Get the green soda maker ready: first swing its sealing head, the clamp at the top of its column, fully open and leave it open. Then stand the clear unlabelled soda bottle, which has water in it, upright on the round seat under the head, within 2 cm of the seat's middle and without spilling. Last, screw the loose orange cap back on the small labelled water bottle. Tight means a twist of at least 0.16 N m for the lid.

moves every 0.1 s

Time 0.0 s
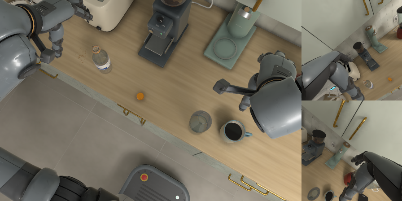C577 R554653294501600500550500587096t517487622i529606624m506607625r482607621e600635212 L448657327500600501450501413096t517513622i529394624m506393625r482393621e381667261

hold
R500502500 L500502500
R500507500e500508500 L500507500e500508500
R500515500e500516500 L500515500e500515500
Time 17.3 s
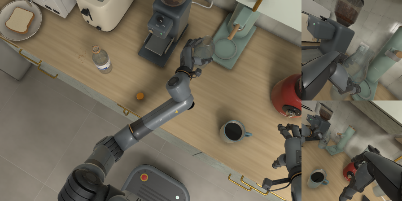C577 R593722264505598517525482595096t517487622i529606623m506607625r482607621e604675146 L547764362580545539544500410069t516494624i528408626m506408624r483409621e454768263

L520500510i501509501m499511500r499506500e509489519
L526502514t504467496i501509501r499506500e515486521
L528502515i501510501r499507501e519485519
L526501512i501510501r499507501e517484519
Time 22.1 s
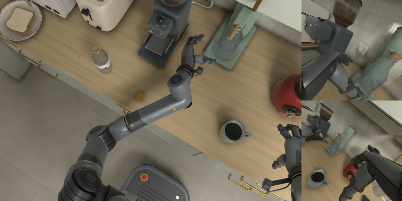C577 R593722264505598517525482595096t517487622i529606623m506607625r482607621e604675146 L547763362580545539544500410094t517508623i529398624m506398625r482398621e448763273

L501500500
hold
Rt500508502i499495502m500494500r501494500 L495499494
Rt500513501i499489501m500489500r501488500 L487499484500500499500
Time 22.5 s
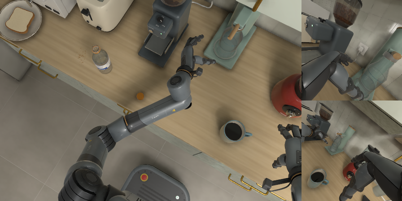C577 R593722264505598517525482595096t517489622i529605624m506606625r482606621e604675146 L547763361580545539544500410094t517508623i529398624m506398625r482398621e447764272

Rt500514501i499489501m500488500r501488500 L478499472e474510481
Ri499489500m500488500r501488500 L471497462501500498500e466511474
R494502504500499500500i499489500m500488500r501488500 L467497458501500498500e463510469
R485506512499498500500i499489500m500488500r501488500 L465497457501500498500e462508465
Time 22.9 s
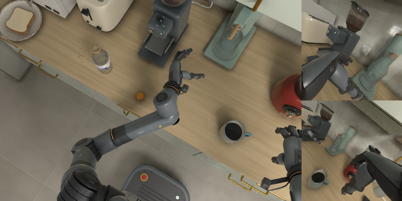C577 R592722265504598517524483595068t517504625i527588625m506588625r484588621e605676147 L533762344581543540544500410094t517508623i529398624m506398625r482398621e434768261

R476511522499496500500t500502498i499489500m500488500r501489500 L465498460501500498500e462504464
R468515531498495500500t500507500i500496500m500495500r500495500 L464500464501500497500e461500463
R463518535498494500500t500512500i500496500m500495500r500496500 L461500469501500497500e460495462
R461518535498494500500t500504500m500499500 L457499473501500498500e459490462
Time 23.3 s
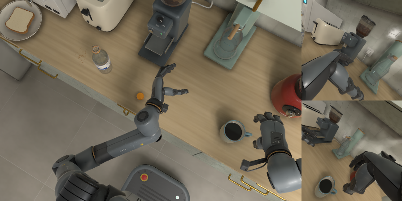C577 R578729278503599514517486598052t517512624i527580625m506580625r484580621e614684166 L517761329582540541545500410094t517508623i529398624m506398625r482398621e417768246

R460517534499494500500t500512499i499491499m500495499 L454499477502500498500e458484460
R460517534499494499500t500501500i500498500m500499500 L452499481502500497500e459479458
R461517534499494499500t500506500i500497500m500497500 L450500486501500497500e462475457
R462518534499494500500t500499500i500503500m500501500 L448501490501500497500e467472455
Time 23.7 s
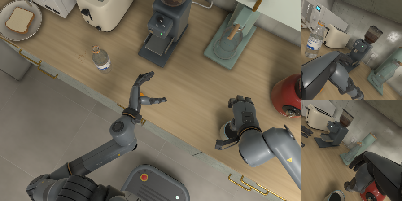C577 R561737293502599512508488599043t517516624i526576625m506577624r485579621e616693192 L496761322584536542544500410094t517508623i529398624m506398625r482398621e399760228

R462518533499493500500m500501500 L446500493502500497500e474471453
R461518531499493500500 L446500494e483472452
R460518528499494500500 L446501495501500497500e492475452
R458519526499493500500 L445501495502499497500e500478454
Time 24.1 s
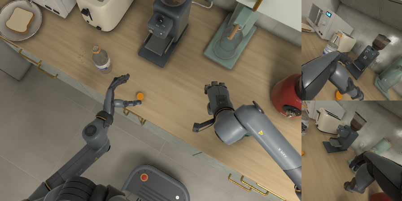C577 R544745307501600510498490600046t517516623i526578625m506578624r485579621e609699213 L472761319585532542544500410094t517508623i529398624m506398625r482398621e391747208

R458520523499493500500 L446502498502499497500e505484461
R457521521498493500500 L447502502501500497500e506489471
R457521518498493500500 L448502506501500497500
R455521516499493500500 L449503511502499497500
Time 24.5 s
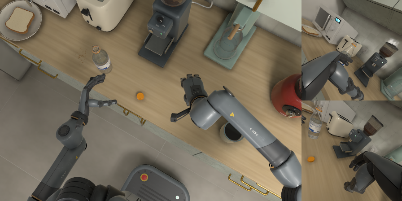C577 R525754315501600506487494599046t517516623i526578625m506578624r485579621e598704229 L449761321586527543544500410094t517508623i529398624m506398625r482398621e392741195

R454522513499492500500 L450505516502499497500
R453522510499492500500 L451505520502500497500e497505511
R452522508498492501500 L452506523501500497500e495506517
R452522507498492501500 L453506525501500497500
